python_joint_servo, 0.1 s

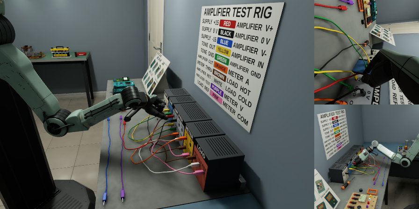R joints -28 19 99 44 -79 -108, 562 424 98, 60 45 -67, -60 80 0, 0, tips 20 43 149, 23 63 150, 8 52 90, -14 48 80. Torso joints 571. Base. Camera 944 -334 576, -44 78 -44, 87 49 1
arm.servo_j([-0.492, 0.335, 1.736, 0.772, -1.386, -1.880])
arm.gripper.move(0.000)
arm.move_thumb(0.020, 0.043, 0.149)
arm.move_index(0.023, 0.063, 0.150)
arm.move_middle(0.008, 0.052, 0.090)
arm.move_ring(-0.014, 0.048, 0.080)
torso.move(0.571)
base.move(0.000, 0.000, 0.000)

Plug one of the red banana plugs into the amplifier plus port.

arm.servo_j([-0.497, 0.350, 1.716, 0.768, -1.380, -1.880])
arm.move_thumb(0.019, 0.047, 0.149)
arm.move_index(0.022, 0.063, 0.150)
arm.move_ring(-0.014, 0.048, 0.079)
